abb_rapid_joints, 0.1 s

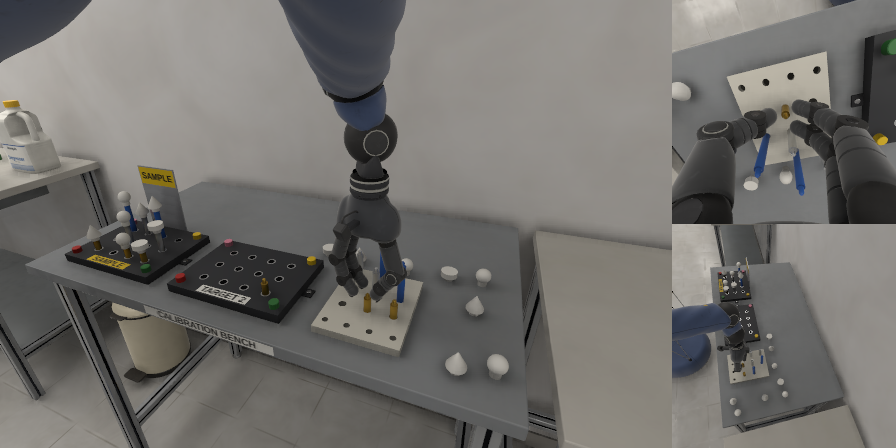R joints -21 116 10 112 -69 17 47, 591 -624 77, 0 1 -100, 26 97 1, 18, tips 0 -21 176, 15 19 178, -15 19 178. Torso joints 605. Base. Camera 101 -799 462, 81 38 -45, 42 -91 -2
MoveAbsJ [-21.1,115.5,10.3,111.8,-69.1,17.2,47.1], vmax, fine, tool0;
g_MoveTo 17.6;
Set_thumb [0.0,-20.9,176.2];
Set_index [15.2,19.2,178.0];
Set_middle [-15.2,19.3,178.1];
Set_torso [604.6];
Set_base [0.0,0.0,0.0];

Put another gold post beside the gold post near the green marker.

MoveAbsJ [-22.8,115.0,10.2,112.0,-67.7,15.7,47.4], vmax, fine, tool0;
Set_thumb [0.0,-20.6,176.2];
Set_index [15.2,18.7,177.5];
Set_middle [-15.2,19.9,178.2];
Set_base [0.0,0.2,0.0];
